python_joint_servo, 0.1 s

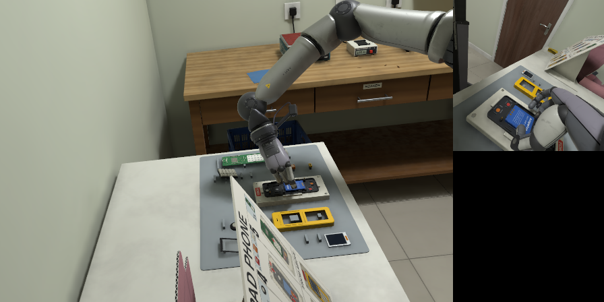R joints 107 64 39 83 151 68 96, 402 -270 853, -36 8 -93, 19 98 1, 21, tips 13 16 91, 14 62 92, 5 37 56, -9 34 50. Torso joints 779. Base. Camera 696 491 1418, -16 -85 -50, -97 24 -9
arm.servo_j([1.863, 1.109, 0.677, 1.443, 2.641, 1.178, 1.678])
arm.gripper.move(0.021)
arm.move_thumb(0.013, 0.016, 0.091)
arm.move_index(0.014, 0.062, 0.092)
arm.move_middle(0.005, 0.037, 0.056)
arm.move_ring(-0.009, 0.034, 0.050)
torso.move(0.779)
base.move(0.000, 0.000, 0.000)

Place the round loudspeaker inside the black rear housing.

arm.servo_j([1.890, 1.102, 0.682, 1.427, 2.643, 1.212, 1.697])
arm.move_thumb(0.013, 0.015, 0.091)
arm.move_middle(0.005, 0.037, 0.061)
arm.move_ring(-0.009, 0.033, 0.054)
